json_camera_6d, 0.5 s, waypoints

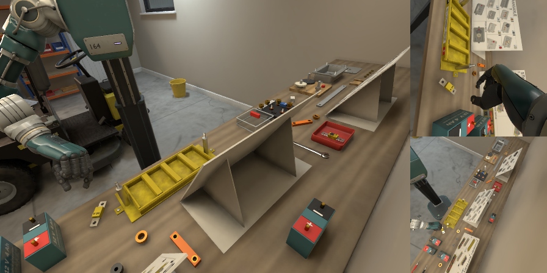R -330 123 481, 11 98 14, 99 -12 2, 18, tips 15 24 125, 15 70 125, 6 43 75, -10 40 66, -22 39 60. Base. Camera 488, -8 -81 -58
{"arm": {"position": [-0.330, 0.123, 0.481], "rotation": [-0.040, -0.132, 0.990, 0.993, -0.117, 0.025], "gripper": 0.018, "thumb": [0.015, 0.024, 0.125], "index": [0.015, 0.070, 0.125], "middle": [0.006, 0.043, 0.075], "ring": [-0.010, 0.040, 0.066], "little": [-0.022, 0.039, 0.060]}, "base": [0.000, 0.000, 0.000]}

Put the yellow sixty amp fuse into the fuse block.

{"arm": {"position": [-0.317, 0.218, 0.551], "rotation": [-0.016, -0.013, 1.000, 0.994, -0.108, 0.014], "gripper": 0.018, "thumb": [0.015, 0.024, 0.125], "index": [0.015, 0.070, 0.126], "middle": [0.006, 0.043, 0.075], "ring": [-0.010, 0.040, 0.067], "little": [-0.021, 0.038, 0.059]}, "base": [0.000, 0.000, 0.000]}
